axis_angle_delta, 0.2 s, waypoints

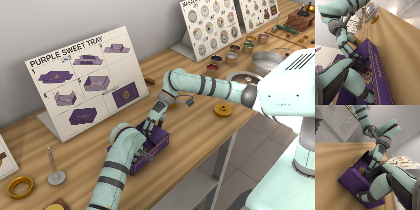R 544 -35 36, -1 17 -99, -3 99 17, 32, tips 13 15 104, 18 58 105, 3 60 105. L 519 62 14, 6 2 -100, -47 88 -1, 71, tips 12 3 104, 16 -80 105, 2 -80 105. Base. Camera 45 518 784, 51 -58 -64, -73 -69 4

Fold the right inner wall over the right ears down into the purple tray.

right position: 0.1 0.0 -1.3; rotation: -1.00 -0.06 -0.05 6.0; gripper: 1.4; thumb: 0.1 0.6 0.0; index: 0.0 -0.2 0.0; middle: 0.0 -0.1 0.0
left position: 0.0 0.1 -1.2; rotation: 0.49 0.74 -0.46 0.7; gripper: 6.9; thumb: 0.1 -0.2 0.0; index: 0.1 0.1 0.0; middle: 0.1 0.0 0.1
base: 0.0 0.0 0.0
